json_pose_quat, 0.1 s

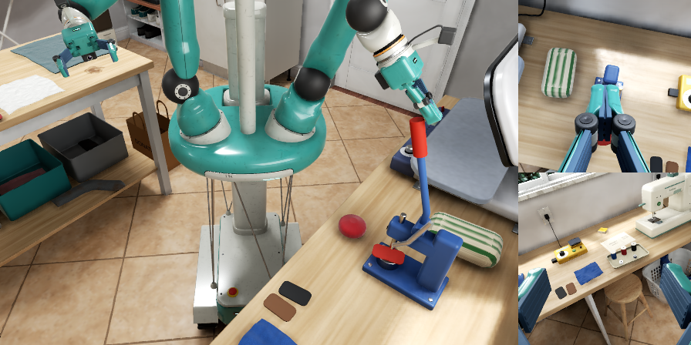R 311 -341 499, 91 39 -17, 36 -92 -15, 96. L 492 353 465, 37 58 -72, 85 -53 0, 0. Camera 1116 -3 858, -76 3 -64, 4 100 0
{"right": {"position": [0.311, -0.341, 0.499], "rotation": [0.176, -0.757, -0.097, -0.621], "gripper": 0.096}, "left": {"position": [0.492, 0.353, 0.465], "rotation": [0.179, -0.812, -0.448, -0.328], "gripper": 0.000}}

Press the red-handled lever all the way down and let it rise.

{"right": {"position": [0.312, -0.341, 0.498]}, "left": {"position": [0.498, 0.361, 0.454], "rotation": [0.179, -0.811, -0.448, -0.330]}}
